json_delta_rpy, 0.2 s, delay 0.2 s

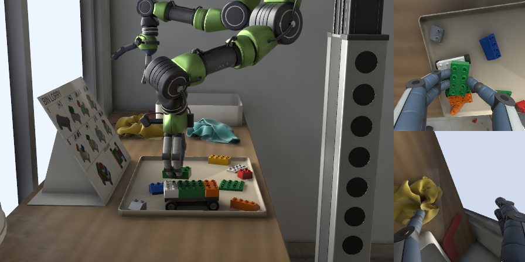R 623 -368 254, 58 -5 -81, 78 -25 57, 126, tips 0 -75 146, 12 74 147, -12 74 147. L 399 413 95, -2 1 -100, -19 -98 -1, 25, tips 0 20 144, 12 -22 147, -12 -22 147. Base. Camera 327 1616 453, 2 -98 -22, -100 -2 1

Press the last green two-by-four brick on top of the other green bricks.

{"left": {"position": {"x": -7.3, "y": 1.0, "z": -0.5}, "rotation": {"roll": 0.4, "pitch": 0.1, "yaw": 16.9}, "grip": 0.08}}
